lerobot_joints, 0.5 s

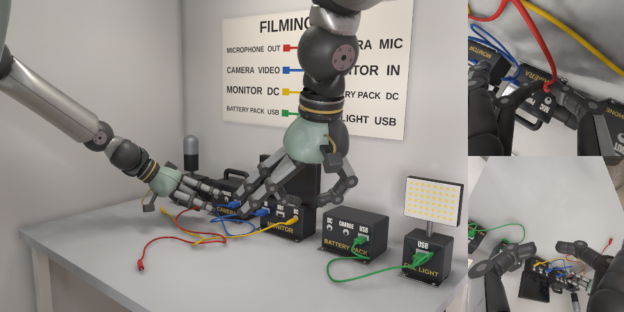R joints 94 48 -101 112 -67 -5 13, 526 -171 193, 17 20 -97, -77 64 -1, 24, tips 0 -22 129, 23 103 129, 0 20 130, -23 102 129. L joints 68 47 -111 67 0 6 25, 733 297 43, 66 -40 -63, 17 90 -40, 5, tips 0 13 145, 23 -80 145, 0 -9 146, -23 -83 143. Torso joints 860. Base. Camera -16 -510 395, 73 66 -20, 67 -74 0
{"right_j1.pos": 93.8, "right_j2.pos": 47.9, "right_j3.pos": -100.9, "right_j4.pos": 112.5, "right_j5.pos": -66.8, "right_j6.pos": -4.8, "right_j7.pos": 13.2, "right_grip.pos": 19, "right_thumb_x.pos": 0.0, "right_thumb_y.pos": -21.5, "right_thumb_z.pos": 129.1, "right_index_x.pos": 23.0, "right_index_y.pos": 102.9, "right_index_z.pos": 128.7, "right_middle_x.pos": 0.0, "right_middle_y.pos": 19.7, "right_middle_z.pos": 130.1, "right_ring_x.pos": -23.0, "right_ring_y.pos": 102.4, "right_ring_z.pos": 129.0, "left_j1.pos": 68.5, "left_j2.pos": 46.9, "left_j3.pos": -110.9, "left_j4.pos": 66.9, "left_j5.pos": 0.1, "left_j6.pos": 6.4, "left_j7.pos": 25.2, "left_grip.pos": 4, "left_thumb_x.pos": 0.0, "left_thumb_y.pos": 13.5, "left_thumb_z.pos": 144.6, "left_index_x.pos": 23.0, "left_index_y.pos": -79.8, "left_index_z.pos": 144.8, "left_middle_x.pos": 0.0, "left_middle_y.pos": -9.5, "left_middle_z.pos": 146.5, "left_ring_x.pos": -23.0, "left_ring_y.pos": -83.4, "left_ring_z.pos": 143.4, "t1.pos": 860.1, "forward.pos": 0.0, "left.pos": 0.0, "turn_left.pos": 0.0}

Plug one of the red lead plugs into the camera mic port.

{"right_j1.pos": 93.8, "right_j2.pos": 47.8, "right_j3.pos": -100.9, "right_j4.pos": 112.2, "right_j5.pos": -66.8, "right_j6.pos": -4.7, "right_j7.pos": 12.9, "right_grip.pos": 19, "right_thumb_x.pos": 0.0, "right_thumb_y.pos": -21.4, "right_thumb_z.pos": 129.2, "right_index_x.pos": 23.0, "right_index_y.pos": 103.0, "right_index_z.pos": 128.6, "right_middle_x.pos": 0.0, "right_middle_y.pos": 19.6, "right_middle_z.pos": 130.2, "right_ring_x.pos": -23.0, "right_ring_y.pos": 102.0, "right_ring_z.pos": 129.5, "left_j1.pos": 68.5, "left_j2.pos": 46.7, "left_j3.pos": -110.9, "left_j4.pos": 66.8, "left_j5.pos": 0.0, "left_j6.pos": 6.3, "left_j7.pos": 25.2, "left_grip.pos": 0, "left_thumb_x.pos": 0.0, "left_thumb_y.pos": 2.5, "left_thumb_z.pos": 139.6, "left_index_x.pos": 23.0, "left_index_y.pos": -79.5, "left_index_z.pos": 145.0, "left_middle_x.pos": 0.0, "left_middle_y.pos": 8.3, "left_middle_z.pos": 137.4, "left_ring_x.pos": -23.0, "left_ring_y.pos": -88.4, "left_ring_z.pos": 139.9, "t1.pos": 860.1, "forward.pos": 0.0, "left.pos": -0.1, "turn_left.pos": 0.0}
